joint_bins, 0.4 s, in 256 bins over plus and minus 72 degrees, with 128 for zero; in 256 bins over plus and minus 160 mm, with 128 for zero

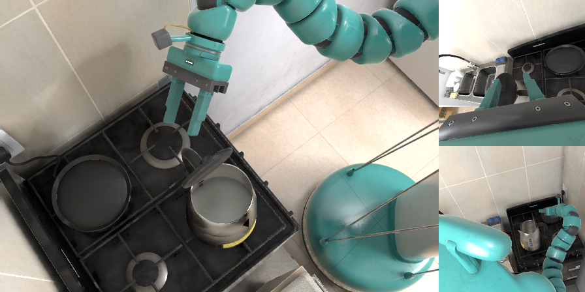R joints 25 15 -31 21 8 -38 -29, 699 102 385, 19 80 -56, 82 -45 -37, 48. Torso joints 888. Camera 597 395 1113, 4 -33 -94, -99 -13 0

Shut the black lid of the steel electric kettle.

111 127 140 131 129 128 84 111 128
